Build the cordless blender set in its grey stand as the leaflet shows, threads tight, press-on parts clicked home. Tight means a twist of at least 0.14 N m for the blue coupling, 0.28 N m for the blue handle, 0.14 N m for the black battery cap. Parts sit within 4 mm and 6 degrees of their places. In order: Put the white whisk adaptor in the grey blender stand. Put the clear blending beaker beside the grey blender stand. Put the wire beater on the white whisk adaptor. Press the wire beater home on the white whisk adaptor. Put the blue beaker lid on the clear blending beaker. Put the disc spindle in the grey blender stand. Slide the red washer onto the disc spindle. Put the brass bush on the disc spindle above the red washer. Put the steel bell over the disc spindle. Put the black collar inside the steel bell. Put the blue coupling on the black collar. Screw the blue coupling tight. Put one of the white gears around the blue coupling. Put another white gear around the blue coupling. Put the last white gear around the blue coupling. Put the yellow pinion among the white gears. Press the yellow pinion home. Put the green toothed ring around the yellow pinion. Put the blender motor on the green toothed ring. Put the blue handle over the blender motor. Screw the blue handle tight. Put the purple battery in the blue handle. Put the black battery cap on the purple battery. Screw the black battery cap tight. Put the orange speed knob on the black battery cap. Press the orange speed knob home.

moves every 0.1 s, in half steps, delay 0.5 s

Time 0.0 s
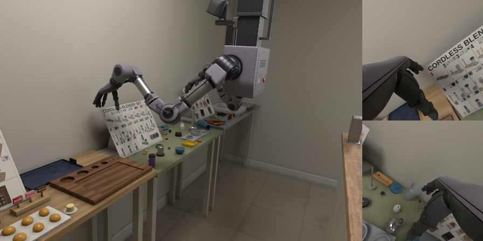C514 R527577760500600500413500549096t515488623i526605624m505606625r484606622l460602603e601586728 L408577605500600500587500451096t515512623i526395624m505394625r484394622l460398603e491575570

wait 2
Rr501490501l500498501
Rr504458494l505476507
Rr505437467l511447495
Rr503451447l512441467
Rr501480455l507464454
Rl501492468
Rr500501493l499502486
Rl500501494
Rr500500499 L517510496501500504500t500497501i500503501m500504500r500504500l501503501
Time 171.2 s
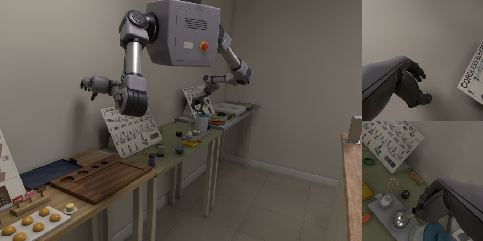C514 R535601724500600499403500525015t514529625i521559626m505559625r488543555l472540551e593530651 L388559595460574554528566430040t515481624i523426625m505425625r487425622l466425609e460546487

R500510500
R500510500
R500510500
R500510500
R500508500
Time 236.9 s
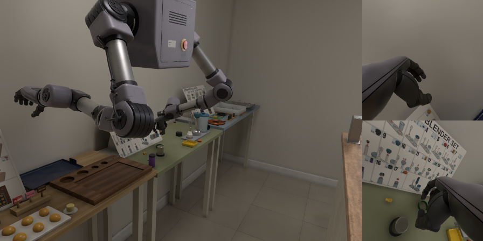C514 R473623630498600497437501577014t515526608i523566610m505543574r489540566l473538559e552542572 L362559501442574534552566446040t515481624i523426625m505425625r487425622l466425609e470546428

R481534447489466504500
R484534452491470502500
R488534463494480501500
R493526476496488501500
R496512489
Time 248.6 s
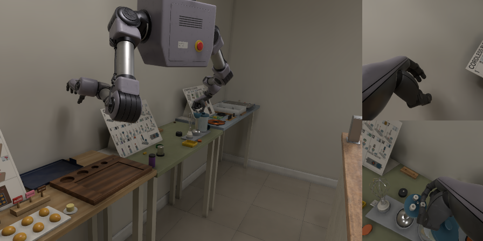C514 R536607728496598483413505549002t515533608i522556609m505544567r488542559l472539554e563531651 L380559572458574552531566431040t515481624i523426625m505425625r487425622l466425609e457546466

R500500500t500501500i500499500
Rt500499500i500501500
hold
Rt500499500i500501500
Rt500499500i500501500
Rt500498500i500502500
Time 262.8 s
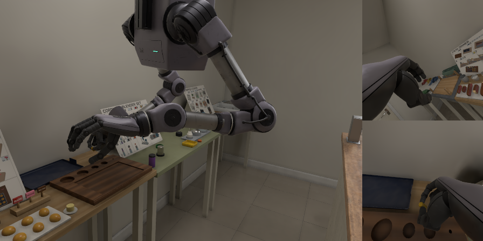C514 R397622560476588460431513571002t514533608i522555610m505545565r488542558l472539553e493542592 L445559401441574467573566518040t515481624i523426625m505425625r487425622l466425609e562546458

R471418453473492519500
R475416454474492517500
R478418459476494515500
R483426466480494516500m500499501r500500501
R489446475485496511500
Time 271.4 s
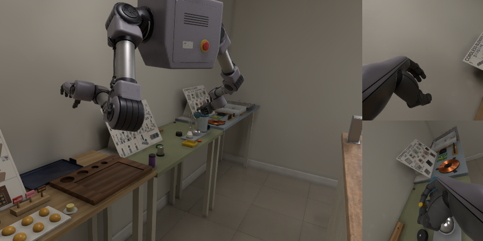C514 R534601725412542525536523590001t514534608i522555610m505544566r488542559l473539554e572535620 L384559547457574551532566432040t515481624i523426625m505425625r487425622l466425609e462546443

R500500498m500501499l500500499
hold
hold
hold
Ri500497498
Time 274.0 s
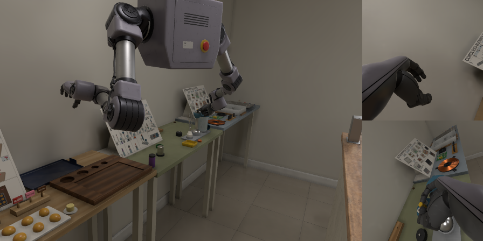C514 R534603725412541524536524590001t514534608i522555610m505545567r488542559l473539554e571536621 L384559547457574551532566432040t515481624i523426625m505425625r487425622l466425609e462546443

Rt500501500i500499500
Rt500499500i500501500
hold
Rt500499500i500501500
Rt500499500i500501500
Rt500497500i500503500
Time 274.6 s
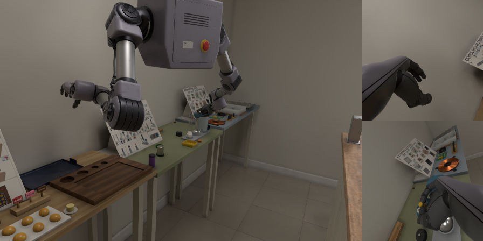C514 R534604725412541524536524590002t514534608i522555610m505545567r488542559l473539554e570536621 L384559547457574551532566432040t515481624i523426625m505425625r487425622l466425609e462546443

Rt500498500i500502500
Rt501500500i500503499m500499503r500499503l500499502
Rt501502500m500499505r500499504l500499504
R502494500498500498500m500500505r500499505l500499504
R502474500497500493500m500500504
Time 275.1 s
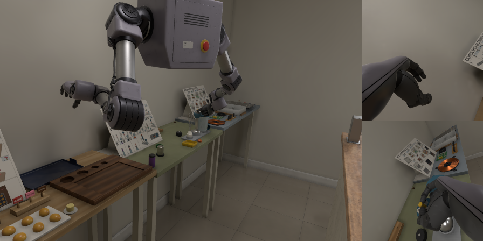C514 R534604725412541524536524590004t514532608i522557611m505545567r488542559l473539554e570536621 L384559547457574551532566432040t515481624i523426625m505425625r487425622l466425609e462546443

R500456500496498489500t501503500i500498500m500500503r500499503l500500502
R496460499496496483500t501505500i500495500
R496474501495496476500
R494482501494498472500t500503500i500495500
R496480501493496468500t500503500i500495500
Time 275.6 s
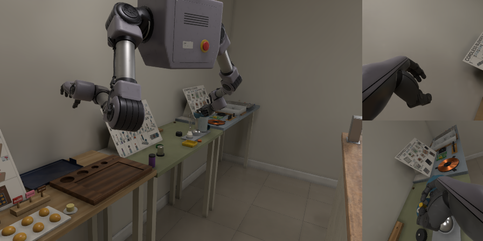C514 R534603725412542524536524590005t515532608i522560609m505544571r489541563l473538557e571536621 L384559547457574551532566432040t515481624i523426625m505425625r487425622l466425609e462546443

R497478503493496464500t500503500i500495500
R497478503494496462500t500504500
R498480502492496461500t500504500i500498500
R500482500492494461500t500501499i500498499
R502486500494494462500t501502498i500496498m500500498r500500498l500500499
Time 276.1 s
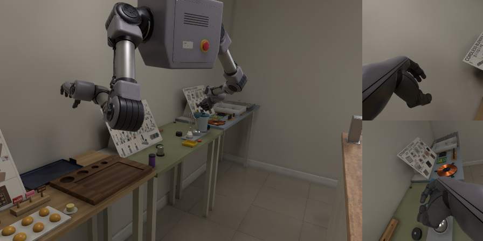C514 R534596724421558519538522590000t516537608i522555610m505544574r489540566l473538559e577536616 L384559547457574551532566432040t515481624i523426625m505425625r487425622l466425609e462546443

R502496498494494462500m500500497r500500497l500500497
R500506498492494461500m500500497r500500497
R498512498492496461500t500503499m500500497r500500497l500500498
R496514499494496462500m500500497r500501498l500500498
R494518501494494460500r500501498
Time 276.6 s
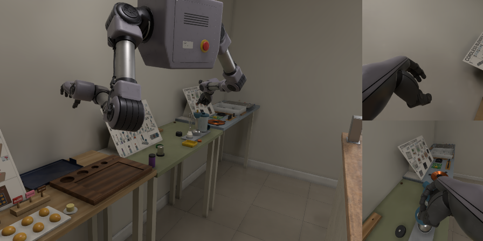C514 R535591725445583511540515590000t515540609i521551610m505544574r489540566l473538559e575535618 L384559547457574551532566432040t515481624i523426625m505425625r487425622l466425609e462546443

R494520501496494462500
R494526501496496469500l500501500
R496526499497498477500t501502499
hold
hold
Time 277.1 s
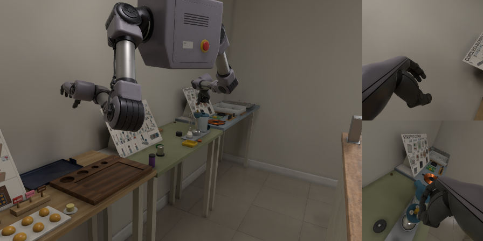C514 R536593724477597503540506592000t515540608i521550610m505544569r489540562l473538556e564540621 L384559547457574551532566432040t515481624i523426625m505425625r487425622l466425609e462546443

Ri500498499
R500502500t500502499
R500504500
R500508500
R500510500
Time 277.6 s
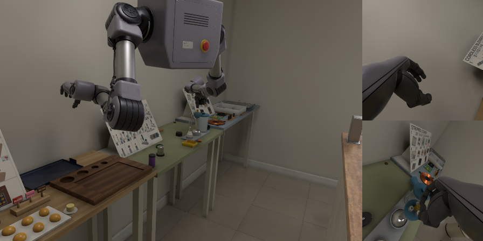C514 R536598724500600500537500593000t515540608i521550610m505544568r489541561l473539555e550544622 L383559547457574551532566432040t515481624i523426625m505425625r487425622l466425609e462546443

R500512500
R500512500t501501499
R500510498
R500510498
R501510496t500502499
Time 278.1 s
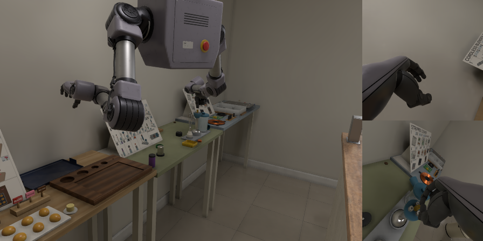C514 R536599724500600500537500593000t515540608i521550610m505544568r489541561l473539555e549544622 L384559547457574551532566432040t515481624i523426625m505425625r487425622l466425609e462546443

R499512496t501505498i500496497
R499516494t502514493i499488491
R500520492t504522487i499481485m500500498r500501498l500500498
R502522490t505522486i499480484m500500497r500501497
R502522488t506521487m500500497l500501498
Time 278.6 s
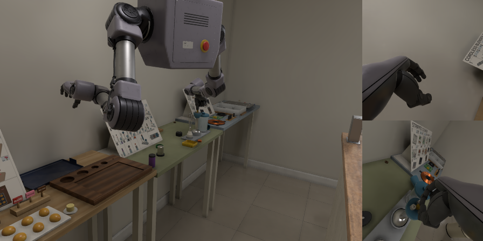C514 R536601724500600500537500593000t515539608i521550609m505544568r489541561l473539555e549545622 L384559547457574551532566432040t515481624i523426625m505425625r487425622l466425609e462546443

Rt507520488i499483486m500500497r500501498l500501498
R500516492t504503502i500500501m500501498
Rt504497505i500504504m500500501r500500501l500499501
Rt503495506i500506505m500500504r500499503l500499503
Rt503492506i500507505m500499506r500498505l500499504
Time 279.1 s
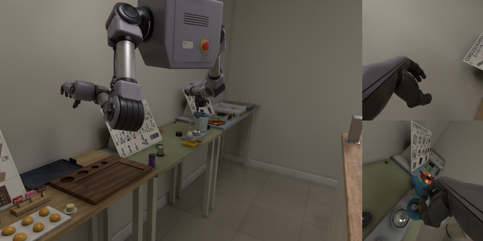C514 R536602724500600501537499593000t512545604i521545606m505544566r488542558l473539553e548545621 L384559547457574551532566432040t515481624i523426625m505425625r487425622l466425609e462546443

Rm500500506r500498505l500499504
R501514494t503494506m500500505r500499504l500499503
R503508497t504497504i500504503
R502502498t503497503i500504503l500500501
R502496500t502492504i501509504r500500501l500500501
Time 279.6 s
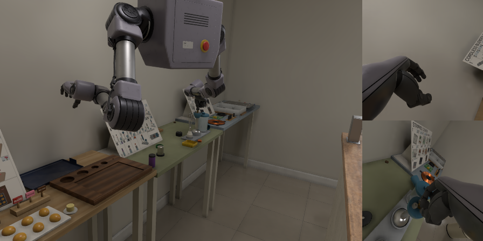C514 R536603723500600501537499593000t512550603i521543604m505544566r488542559l473539554e548545621 L384559547457574551532566432040t515481624i523426625m505425625r487425622l466425609e462546443

R500490502t503486505i501514504m500500501r500500502l500500501
R500486502t503485504i501515503l500500501
R500484502t504487504i501512503m500500501
R502484502
R500486502t501498500
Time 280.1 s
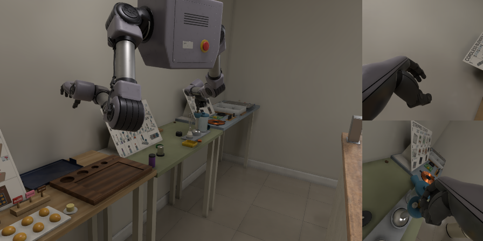C514 R536602723500600500538500593000t512548604i521545606m505544573r489540564l473538558e549545621 L384559547457574551532566432040t515481624i523426625m505425625r487425622l466425609e462546443

hold
hold
hold
hold
R466498495500484500500
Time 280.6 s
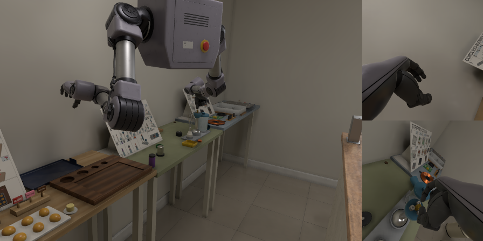C514 R536599724500600500538500593004t515533609i522560610m505544574r489540566l473538559e550544622 L384559547457574551532566432040t515481624i523426625m505425625r487425622l466425609e462546443

R431496487500470500500
R415502484500464500500
R419510487500464500500
R425516488500464500500
R427516489500464500500
R433516488500468502500
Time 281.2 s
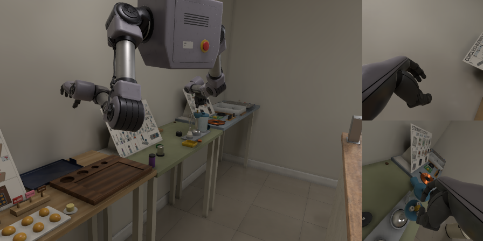C514 R534598724500600500534500594005t516532608i522560610m505544574r489540566l473538559e549545622 L384559547457574551532566432040t515481624i523426625m505425625r487425622l466425609e462546443

R445514490500474502500
R466508495500484500500
R488502499
hold
hold
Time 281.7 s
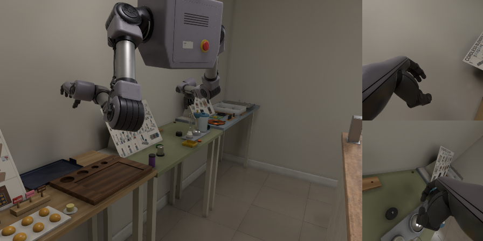C514 R512601720501600500501500600005t516532608i522560610m505544574r489540566l473538559e541548619 L384559547457574551532566432040t515481624i523426625m505425625r487425622l466425609e462546443

hold
hold
R500500500t500499501i500502502m500500501
Rt499492509i501511511m500501512
Rt499480515i502527516m500514535
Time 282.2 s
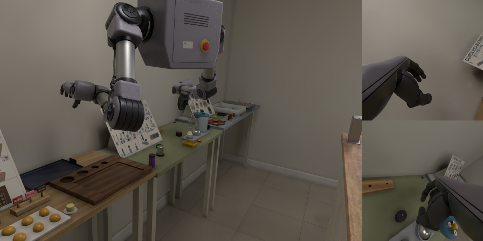C514 R505602719501600500488500599005t516532608i522560610m505544574r489540566l473538559e537549619 L384559547457574551532566432040t515481624i523426625m505425625r487425622l466425609e462546443

Rt500467514i503537511m500537546
Rt501466505i503530502m500557534
Rt501477499i501514498m500545514
Rt500489498i501506499m500526502
hold
hold
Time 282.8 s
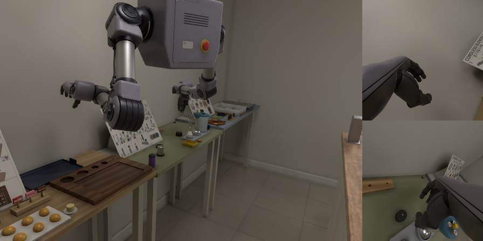C514 R505602719501600500489500599034t514518621i524582625m505550601r489540566l473538559e537549618 L384559547457574551532566432040t515481624i523426625m505425625r487425622l466425609e462546443

hold
R469508493500484502500t500503501i499493501m500497499
R439516489500468502500t500506501i499490501m500494499
R424520484500462500500t500509501i499489500m500491499
R428518481500464500500t500510500i499490500m500490500
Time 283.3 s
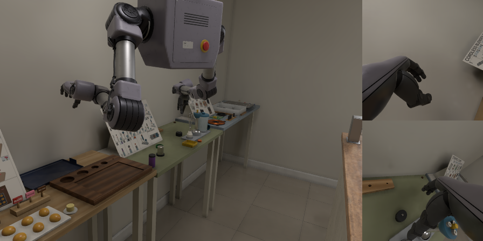C514 R505602719501600500489500599096t515488623i526606624m505606626r489540566l473538559e537549619 L384559547457574551532566432040t515481624i523426625m505425625r487425622l466425609e462546443

R437520468500464500500t500510500i500495500m500490501
R444520457502466500500t500505500i499495500
R452522445500464502500t500505500m500495500
R462522437500464502500t500505500m500498499
R476520431500464500500t500517500i499493500m500493499r500500498l500500499
R483522427498464500500t500502500i500499500m500498500r500499500l500500501
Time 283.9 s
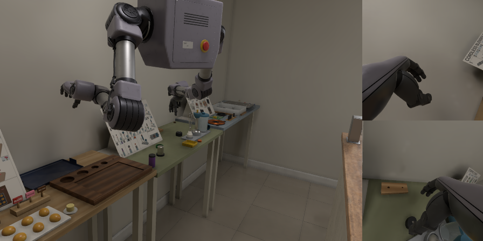C514 R490606715500600500464500593081t515498624i525592625m505596625r489540566l473538559e530549618 L384559547457574551532566432040t515481624i523426625m505425625r487425622l466425609e462546443

R489520426498464502500r500500501l500500501
R491518427500464502500r500500501
R493520425500464500500
R493520425498464500500
R493520425498464502500
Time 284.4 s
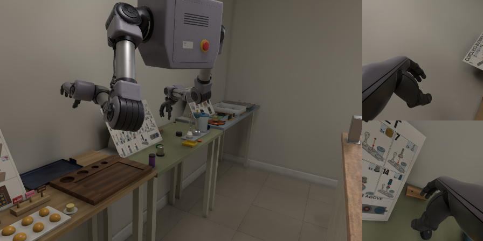C514 R479612701500600501435500576061t515510624i524585625m505587625r489540566l473538559e530554610 L384559547457574551532566432040t515481624i523426625m505425625r487425622l466425609e462546443

R493520425498464502500
R495524427498464500500
R494530431498464500500
R494542441498466500500
R496550450498466500500
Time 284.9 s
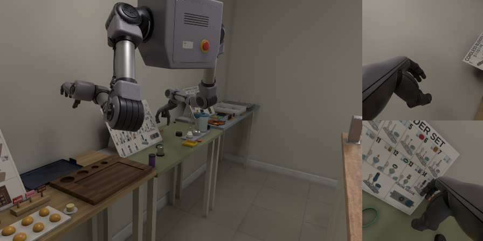C514 R476617681500600501414500551063t515508624i524586625m505586625r489540566l473538560e536559600 L384559547457574551532566432040t515481624i523426625m505425625r487425622l466425609e462546443

R497552465498470502500
R498546481500476502500
R500542492500482500500
R499534496500488500500
R500520500500494500500
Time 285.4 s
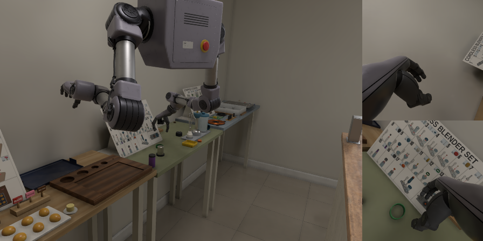C514 R474624662500600500402500520063t515508624i524586625m505586625r489540566l473538560e539561592 L384559547457574551532566432040t515481624i523426625m505425625r487425622l466425609e462546443

hold
hold
hold
hold
hold
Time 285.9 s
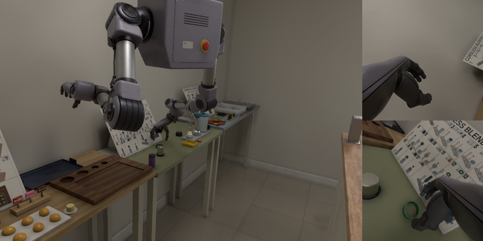C514 R474637657500600500400500499063t515508624i524586625m505586625r489540566l473538560e534561594 L384559547457574551532566432040t515481624i523426625m505425625r487425622l466425609e462546443

R500520492
R499540485t500502500i500498500m500498500
R499546487t500506500i499495500m500495500
R499534496i499495500
R500520498t500505500i500495500m500495500
Rt500504500i500495500m500495500
R500500500t500504500i500495500m500495500
